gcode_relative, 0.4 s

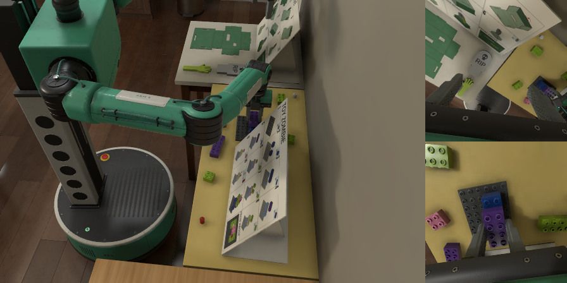R 633 -48 66, 2 -1 -100, 99 -10 2, 31. L 662 272 326, 0 0 -100, 35 -94 0, 110. Camera 486 -1035 1061, 0 66 -75, 100 0 0

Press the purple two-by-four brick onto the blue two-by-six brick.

T1 G91 G1 X1.1 Y0.6 Z3.9 A0.0 B0.0 C0.0 S0.3
T2 G91 G1 X1.0 Y0.3 Z-0.8
